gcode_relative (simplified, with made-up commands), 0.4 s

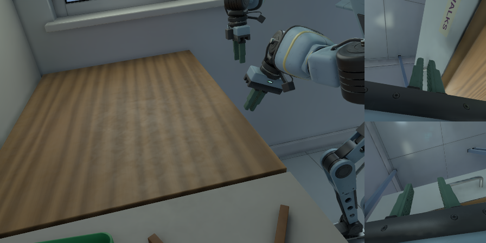R 407 -359 842, -1 10 -100, 0 100 10, 45. L 471 -101 779, 40 -19 -90, 91 0 41, 9. Base. Camera 793 661 1225, -12 -85 -51, -98 20 -10

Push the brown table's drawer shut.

T2 G91 G1 X-41.7 Y45.2 Z48.7 A-1.1 B6.4 C-0.3 S70.4
